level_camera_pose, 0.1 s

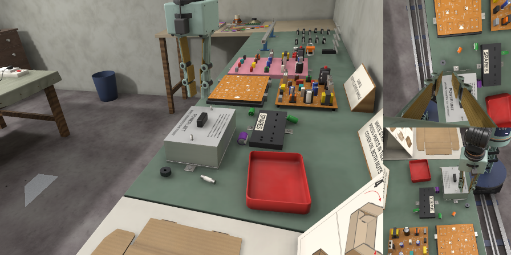R -6 296 779, 0 100 0, 84 0 -54, 33. Camera 417, -4 48 88, 100 9 0
R499574445500600500584500446033

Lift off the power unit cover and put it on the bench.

R499573432500600500589500454032
